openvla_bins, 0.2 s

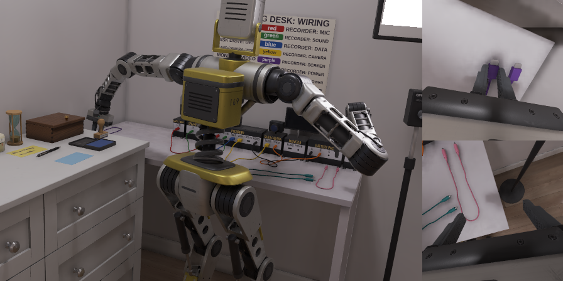R 516 60 1686, 15 75 64, 88 19 -43, 110. L -531 -16 2139, -28 93 25, -92 -33 22, 18. Base. Camera 1346, 8 -96 -26

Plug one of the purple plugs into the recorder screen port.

128 128 128 128 128 128 255 128 128 128 128 128 128 0 128 128 128
